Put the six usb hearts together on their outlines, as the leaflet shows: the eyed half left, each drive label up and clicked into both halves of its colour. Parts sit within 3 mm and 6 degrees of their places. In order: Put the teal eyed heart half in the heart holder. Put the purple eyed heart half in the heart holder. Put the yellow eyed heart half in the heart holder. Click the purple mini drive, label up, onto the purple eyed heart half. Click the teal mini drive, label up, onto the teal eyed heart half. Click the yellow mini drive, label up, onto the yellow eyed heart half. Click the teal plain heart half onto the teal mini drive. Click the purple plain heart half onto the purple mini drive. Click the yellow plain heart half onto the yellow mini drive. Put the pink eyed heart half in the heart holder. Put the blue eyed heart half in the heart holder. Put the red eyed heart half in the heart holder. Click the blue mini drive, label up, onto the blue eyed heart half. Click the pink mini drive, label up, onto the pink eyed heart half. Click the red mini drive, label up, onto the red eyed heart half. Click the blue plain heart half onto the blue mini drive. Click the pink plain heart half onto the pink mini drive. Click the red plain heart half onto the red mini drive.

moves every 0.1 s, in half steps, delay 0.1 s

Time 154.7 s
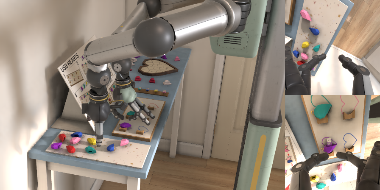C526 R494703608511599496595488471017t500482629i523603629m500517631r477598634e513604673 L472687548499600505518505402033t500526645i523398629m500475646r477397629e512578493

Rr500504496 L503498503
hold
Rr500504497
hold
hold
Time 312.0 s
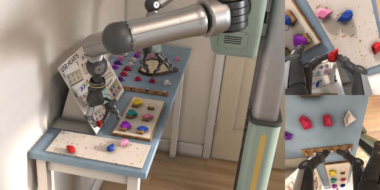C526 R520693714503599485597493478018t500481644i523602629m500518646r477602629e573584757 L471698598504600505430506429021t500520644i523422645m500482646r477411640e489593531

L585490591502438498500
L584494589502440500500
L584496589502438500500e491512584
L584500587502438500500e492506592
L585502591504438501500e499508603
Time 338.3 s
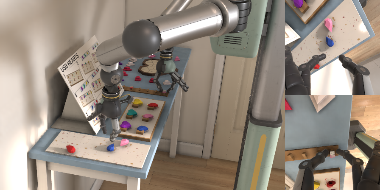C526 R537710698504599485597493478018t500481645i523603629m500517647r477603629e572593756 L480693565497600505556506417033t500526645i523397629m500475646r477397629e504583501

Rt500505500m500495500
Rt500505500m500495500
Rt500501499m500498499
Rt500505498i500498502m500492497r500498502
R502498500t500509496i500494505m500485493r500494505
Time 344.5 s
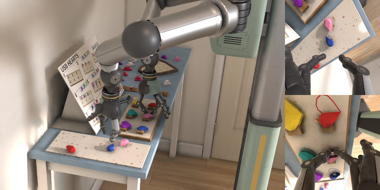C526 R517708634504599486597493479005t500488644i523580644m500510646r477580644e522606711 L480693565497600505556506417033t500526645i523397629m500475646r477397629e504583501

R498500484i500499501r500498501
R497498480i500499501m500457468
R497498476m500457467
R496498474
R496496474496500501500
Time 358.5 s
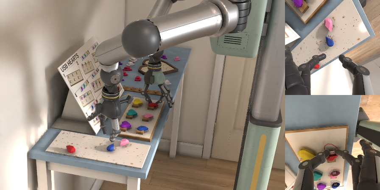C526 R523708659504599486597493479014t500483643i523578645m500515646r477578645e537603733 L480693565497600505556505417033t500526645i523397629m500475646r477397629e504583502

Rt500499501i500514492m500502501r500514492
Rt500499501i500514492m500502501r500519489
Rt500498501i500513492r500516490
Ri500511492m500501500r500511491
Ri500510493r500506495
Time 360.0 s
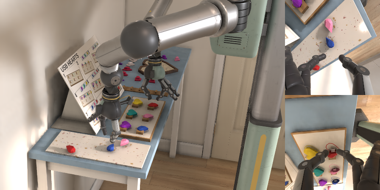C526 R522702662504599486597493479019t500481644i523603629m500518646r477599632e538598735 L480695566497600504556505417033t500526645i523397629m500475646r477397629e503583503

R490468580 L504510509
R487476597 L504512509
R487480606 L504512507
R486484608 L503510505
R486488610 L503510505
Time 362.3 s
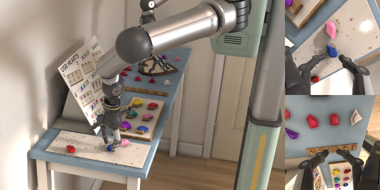C526 R514693716504599485597493478019t500481644i523603629m500518646r477599632e569584756 L481707570497600504555505417033t500526645i523397629m500475646r477397629e499590509

Lt500495500m500504500
L502500500t500495500m500504500
Lt500495500m500504500
Lt500499499m500502499
Lt500496498i500503503m500507497r500502502
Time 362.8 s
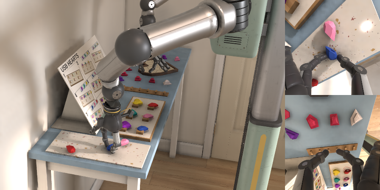C526 R515693716504599485597493478019t500481644i523603629m500518646r477599632e569584756 L481709570497600504555505417024t500520645i523397629m500479647r477397629e499591509

Lt500495498i500506505m500510497r500506505
Lt500494498m500510497r500508507
Lt500494498i500506505r500507506
Lt500493498i500506505r500506505
Li500507505r500507505
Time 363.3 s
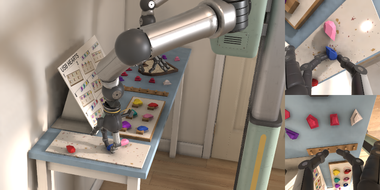C526 R514693716504599485597493478019t500481644i523603629m500518646r477599632e569584756 L481709570497600505555505417022t500520645i523404634m500480646r477405635e499591509

Li500507505m500510497
L502492500t500493498
L502482500i500505503m500511497r500503502
L504472501500504500500r500503502
L508464506500510500500t500492497
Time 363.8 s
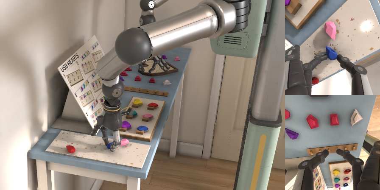C526 R514693716504599485597493478019t500481644i523603629m500518646r477599632e569584756 L481707570497600505555505417022t500520645i523412641m500480646r477411640e500590509

L515462519500524500500i500504502m500512496
L524466531500540500500
L536474549500560500500i500504502m500513496e476486536
L543482562500574500500t500491497i500503502m500514495e467490555
L549490569498584498500i500503501m500515495e462496566
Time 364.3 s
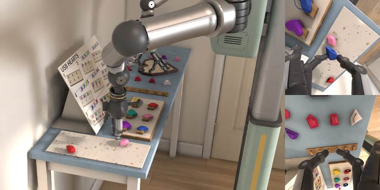C526 R515693716504599485597493478019t500481644i523603629m500518646r477599632e569584756 L487699579499600506519506402021t500519644i523417643m500480646r477413641e497586511

L551494570500588498500t500490497e463496572
L553496572500590500500i500501500m500516494e465496578
L551498570500588500500i500503501e468500585
L551502570500588500500e472502595
L551506570500588500500
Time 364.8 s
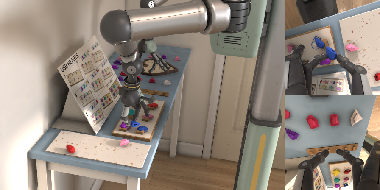C526 R515693716504599485597493478019t500481644i523603629m500518646r477599632e569584756 L501698599503600504440505420021t500519645i523421644m500481646r477413641e487585532

L546510565500582500500
L540516557500570498500
L532524542500554498500
L522528526502536500500
L511528512502518502500
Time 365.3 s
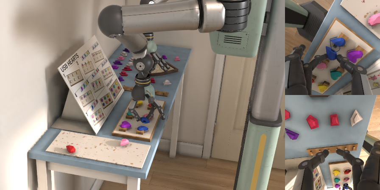C526 R515693716504599485597493478019t500481644i523603629m500518646r477599632e569584756 L512703614506600501404506474021t500519645i523422645m500481646r477413641e484588556

L505526503e502512518
L502518500500502500500e500506510
L502508498
hold
L502500498
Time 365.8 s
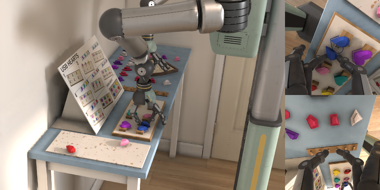C526 R515693716504599485597493478019t500481644i523603629m500518646r477599632e569584756 L513708616506600501402506480021t500519645i523422645m500481646r477413641e484592560

hold
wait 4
L499500496500496500500
L497500495500494500500
L494500493500490500500
L494500491500488500500
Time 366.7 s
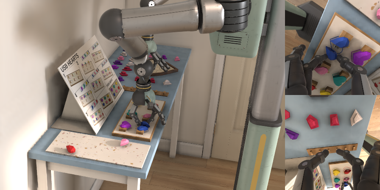C526 R515693716504599485597493478019t500481644i523603629m500518646r477599632e569584756 L512708615506600501403506477021t500519645i523422645m500481646r477413641e484592559

L496500491500490500500
L498500490500494500500
L497500488
L500500490
L500500492
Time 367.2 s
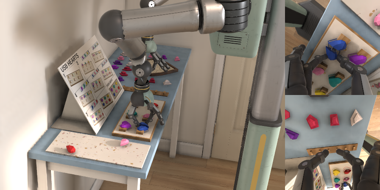C526 R515693716504599485597493478019t500481644i523603629m500518646r477599632e569584756 L511708613506600501405506470021t500519645i523422645m500481646r477413641e484592556

L501500494
hold
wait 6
L501500494t500487495m500520492
L500500490t500486495m500521492
L499498486t500485494m500522491
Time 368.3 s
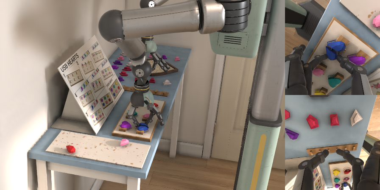C526 R515693716504599485597493478019t500481644i523603629m500518646r477599632e569584756 L511708612506600501405506470021t500519645i523422645m500481646r477413641e484592555

L499498486
L499500486
L498500484
L497500478
L496500474
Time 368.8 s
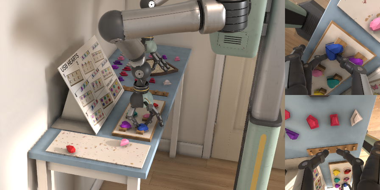C526 R515693716504599485597493478019t500481644i523603629m500518646r477599632e569584756 L510708610506600502405506470020t500518644i523422645m500480646r477413641e484591552

L498500474t500487495
L498502474498500500500
hold
hold
L502502481
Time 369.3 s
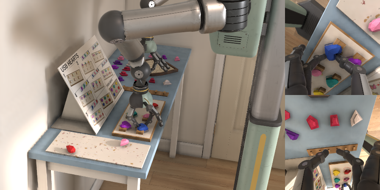C526 R515693716504599485597493478019t500481644i523603629m500518646r477599632e569584756 L510707610506600503405507470021t500516644i523422645m500478647r477413641e484591550

L503502487
L504502493
L503502497
hold
hold
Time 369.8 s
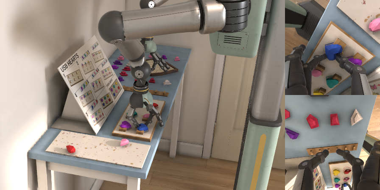C526 R514693716504599485597493478019t500481644i523603629m500518646r477599632e568584756 L510708610506600502405506470020t500517644i523422645m500479646r477413641e484591551

hold
hold
hold
hold
hold
L503500497t500494498m500512497
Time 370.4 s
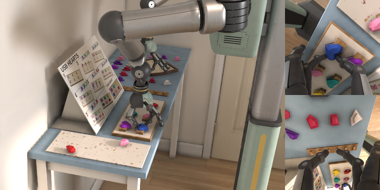C526 R515693716504599485597493478019t500481644i523603629m500518646r477599632e569584756 L510708610506600502405506470020t500517644i523422645m500479646r477413641e484592552

L502500500t500499500m500501500
Lt500501500m500499500
L502498498
Lt500501500m500499500
hold
Lt500501500m500499500
Lt500501499
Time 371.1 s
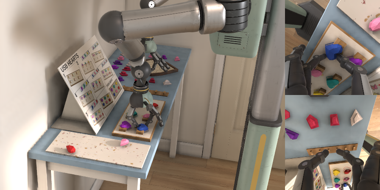C526 R515693716504599485597493478019t500481644i523603629m500518646r477599632e569584756 L510708610506600501405506470025t500519645i523422645m500477647r477413641e484592552

L502496498t500501499
L502490500
L502482498t500501500i500498499r500499499
L498474492500508502500t500505501i500488494m500499500r500492494
L495468487500518502500t500506501i500486492r500488491e496466493
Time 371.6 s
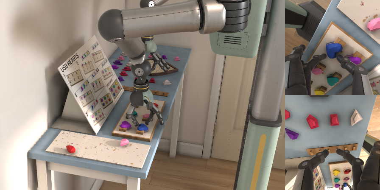C526 R515693716504599485597493478019t500481644i523603629m500518646r477599632e569584756 L510705610506600502405506471027t500521644i523422645m500476647r477413641e484590552

L489470478500536500500i500486492e497462488
L482472467500554500500i500487491r500491493e498458482
L477482454500572500500i500490492r500494495e502474465
L473490445498586500500i500491493e505490452
L472496443500592498500e511506448
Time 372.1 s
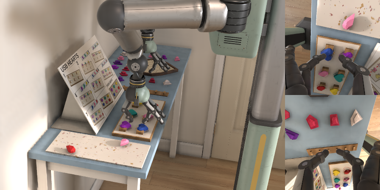C526 R514693716504599485597493478019t500481644i523603629m500518646r477599632e569584756 L505698601505600499402505520033t500526645i523402633m500475647r477399631e484581546

L472502443500592498500e510504446
L472504443500592500500e513506448
L476504448500584502500e515510447
L482510457500570500500e514518456
L487512468498552500500e508512473
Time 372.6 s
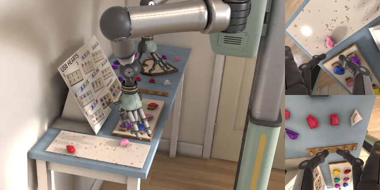C526 R515693716504599485597493478019t500481644i523603629m500518646r477599632e569584756 L497699587503600496449505586033t500526645i523397629m500475647r477398629e487583531

L491510479498530500500e504506489
L496508491500514500500e501502496
L499506496e500502500
L502502498500502502500e498498502
Le498498502
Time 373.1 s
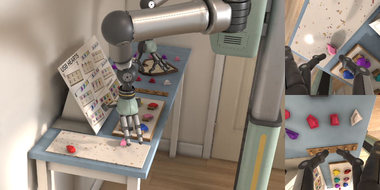C526 R515693716504599485597493478019t500481644i523603629m500518646r477599632e569584756 L495702583502600495468505594033t500526645i523397629m500475647r477398629e489585528

L502498500500500500500
hold
hold
hold
L502508498500496500500
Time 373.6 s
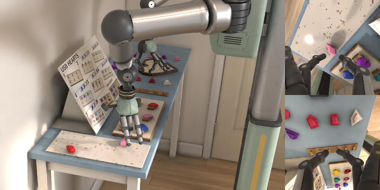C526 R514693716504599485597493478019t500481644i523603629m500518646r477599632e569584756 L495702583502600495468505595033t500526645i523397629m500475647r477398629e489584528

L503516497500490500500
L504526499500490500500
L500530500500494500500t500499500m500503499
L502526498t500496500m500506499
L500514498500498502500m500506500e505520495
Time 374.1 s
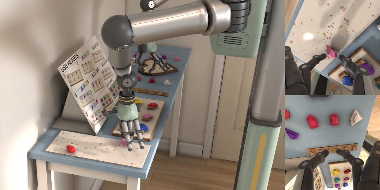C526 R515693716504599485597493478019t500481644i523603629m500518646r477599632e569584756 L495708583503600495462506592032t500526645i523397629m500476647r477398629e489588529

Lt500496500
L502500498t500496500m500504500
Lt500501500m500502500
Lt500498499i500501501m500505498r500501501
Lt500495498i500505504m500510496r500505505
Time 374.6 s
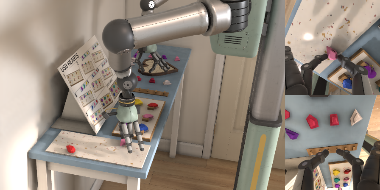C526 R515693716504599485597493478019t500481644i523603629m500518646r477599632e569584756 L495709583502600495461505592024t500523645i523397629m500481647r477398629e489591528

Lt500494498i500506505r500506505
Lt500494498i500506505m500509497r500506505
Li500506505r500508506
Lt500493499i500506505r500505504
Lt500493498i500507505
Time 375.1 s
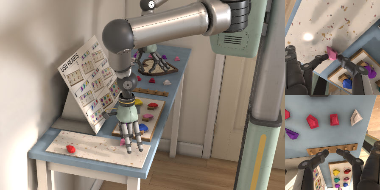C526 R515693716504599485597493478019t500481644i523603629m500518646r477599632e569584756 L495709583502600495461505592022t500522644i523405635m500483646r477408638e489591528

L502498500m500509497r500501501
L502492500m500510497
L502482500t500493498i500503502m500511497
L505472503500496500500i500504502
L507464511500490500500
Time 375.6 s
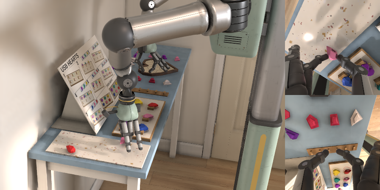C526 R514693716504599485597493478019t500481644i523603629m500518646r477599632e569584756 L495707583502600495461505592021t500521644i523412640m500482646r477412640e489590528

L513462530500478500500t500492498m500512496
L522464550500462500500i500504502
L532472575500444500500t500491497i500504502m500513495
L538482594500430500500t500490497i500504502m500515495
L542492603500422500500i500504502m500516494e485524594
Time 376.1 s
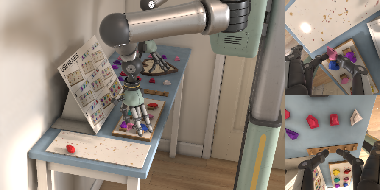C526 R515693716504599485597493478019t500481644i523603629m500518646r477599632e569584756 L501698597504600496431505572021t500521645i523418643m500482646r477412641e487588535

L543496607500420502500
L546500609500418502500i500503501
L545504607500418500500e503520604
L540510595502426500500e510516596
L536516586502434502500e516528580
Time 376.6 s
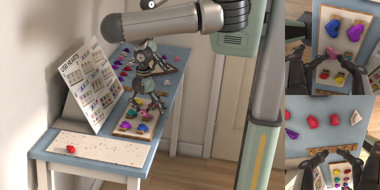C526 R515693716504599485597493478019t500481644i523603629m500518646r477599632e569584756 L512698627505600499400505505021t500521645i523422645m500483646r477412641e485596562

L527524564500448500500e518534560
L519528545500462500500
L511530522502480502500
L505528505
L502518498
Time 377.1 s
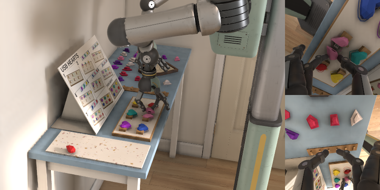C526 R515693716504599485597493478019t500481644i523603629m500518646r477599632e569584756 L518706641505600501405505469021t500521645i523422645m500483646r477412641e489604577

L502510498500500500500
hold
hold
hold
R502498498
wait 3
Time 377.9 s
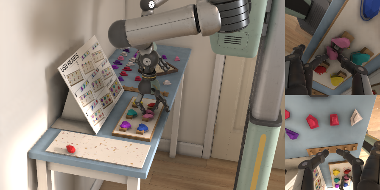C526 R515693716504599485597493478019t500481644i523603629m500518646r477599632e569584756 L518708641505600501405505469020t500521645i523422645m500483646r477412641e490605578

L501500496
L499500494
L498500490
L497500488
L499500486
L499500486
L498500490
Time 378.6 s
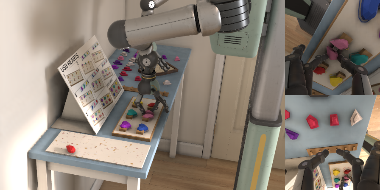C526 R515693716504599485597493478019t500481644i523603629m500518646r477599632e569584756 L518708640505600501405505469021t500521645i523422645m500483646r477412641e489605576

L498500492
hold
hold
hold
Lt500489496m500515495
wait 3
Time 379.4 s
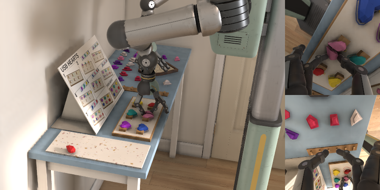C526 R515693716504599485597493478019t500481644i523603629m500518646r477599632e569584756 L517708638505600501405505469021t500521644i523422645m500483646r477412641e489605575

L501500496t500486495m500520492
L502500491m500521492
L501500487m500521491
L498500484
L498500484
L498500484
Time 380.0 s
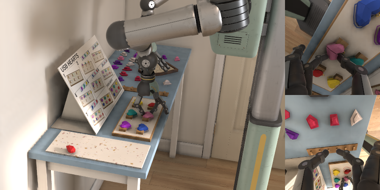C526 R515693716504599485597493478019t500481644i523603629m500518646r477599632e569584756 L517708636505600502405505469020t500520644i523422645m500483646r477412641e489605573

L497500480
L499500476
L498502474
L498502474
Lm500524490
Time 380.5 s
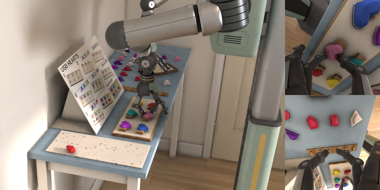C526 R515693716504599485597493478019t500481644i523603629m500518646r477599632e569584756 L516707636505600503405506469021t500519644i523422645m500480646r477412641e488605570

hold
L502502481
L503502487
L504502493
L505502497
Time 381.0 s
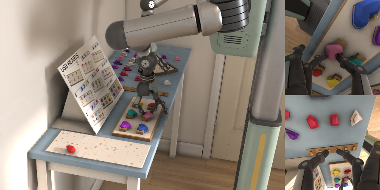C526 R515693716504599485597493478019t500481644i523603629m500518646r477599632e568584756 L516707636505600502405506469020t500519644i523422645m500480646r477412641e488605570

hold
hold
hold
hold
hold
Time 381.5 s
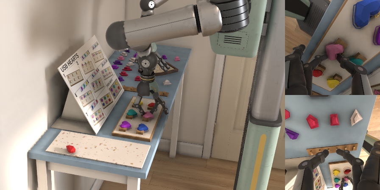C526 R515693716504599485597493478019t500481644i523603629m500518646r477599632e569584756 L516707636505600502405505469020t500519644i523422645m500481646r477412641e488605572

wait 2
L502500498t500493498m500512496r500499500
L502500500t500499500m500501500
Lt500501500m500499500
L502498500
Lt500501500m500499500r500501501
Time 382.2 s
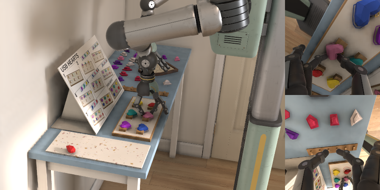C526 R515693716504599485597493478019t500481644i523603629m500518646r477599632e569584756 L516708636505600501405505469023t500521645i523422645m500480647r477412640e489605572

Lr500502502
Lt500501500m500499500r500501501
hold
L502498498t500501499r500499499
L502490498
L499482496500498500500t500501500
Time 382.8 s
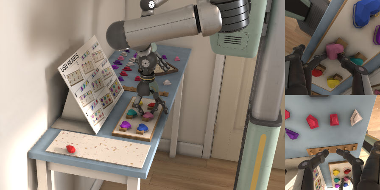C526 R515693716504599485597493478019t500481644i523603629m500518646r477599632e569584756 L516707636505600501405505469026t500522644i523422645m500479647r477412641e489605573

L493474487500490500500t500503501i500492496m500497500r500494496
L486468475500478500500t500503501i500486492r500492495
L473470453500460502500t500503501i500486492m500497500r500486490
L460474433500442502500i500487491r500490493e489484416
L445482414502424500500t500502500i500489493e496486392
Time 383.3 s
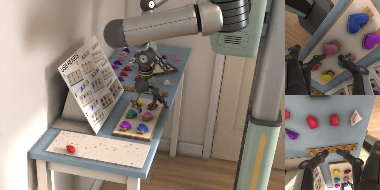C526 R515693716504599485597493478019t500481644i523603629m500518646r477599632e569584756 L513701631504600502412505453031t500525645i523411639m500476647r477409639e487602565

L439490403502412500500i500491494r500496496e506492382
L435494396500406500500i500494495r500495496e515494379
L437494395500408500500i500497497r500494495e523492388
L437494395500408500500i500498498e531490392
L435494398500406502500i500498498e535490402
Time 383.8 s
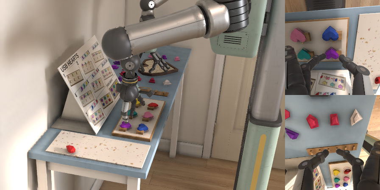C526 R514693716504599485597493478019t500481644i523603629m500518646r477599632e569584756 L496698605502600505473505404034t500526645i523401632m500475647r477399631e489598533

L435494398500408502500e538488413
L435494398500408500500e539488421
L435494398500406500500e537488436
L434494402500408502500i500497498
L430496411500408502500
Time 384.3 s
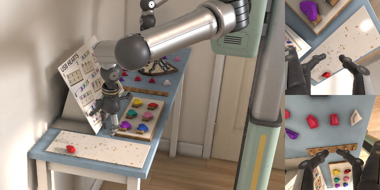C526 R515693716504599485597493478019t500481644i523603629m500518646r477599632e569584756 L477697577497600504559505419034t500527645i523402633m500475647r477397629e500595509

L428498426500408500500i500496496
L425506458500412500500i500497497
L423512485498416502500
L430518508498430500500e467516553
L443520519500448500500e466514557
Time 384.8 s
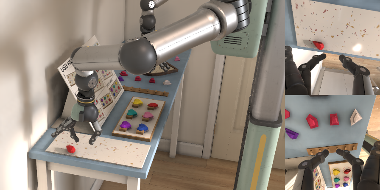C526 R515693715504599485597493478019t500481644i523603629m500518646r477599632e569584756 L456698561495600501600505492034t500527645i523398630m500475647r477397629e502596507

L467516516500470502500
L487512507498486502500
L496504501498496502500
hold
L502498500
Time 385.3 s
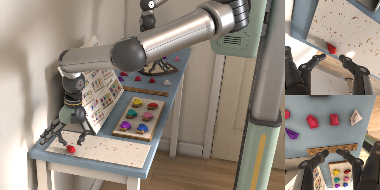C526 R515693716504599485597493478019t500481644i523603629m500518646r477599632e569584756 L447702564495600499598505519034t500527645i523398629m500475647r477397629e497599516

hold
hold
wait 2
L502506500
L500516500
L500526500
